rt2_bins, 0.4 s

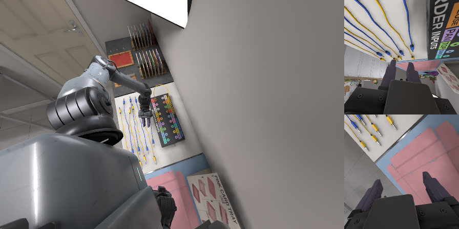R 39 -54 228, -22 17 -96, 78 -57 -28, 94. L 120 376 116, -32 -64 -70, 82 -56 14, 27. Head 64 68. Camera 185 51 994, 16 34 -93, 90 -44 0

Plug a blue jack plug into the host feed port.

0 128 128 128 128 128 128 0 127 93 100 123 157 205 183 128 128
